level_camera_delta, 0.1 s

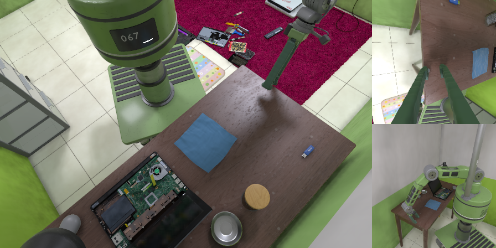R 286 761 553, -30 90 -33, -59 -44 -68, 42. Camera 803, -8 89 44, 100 9 0

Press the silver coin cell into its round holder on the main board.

R507504510496510504500
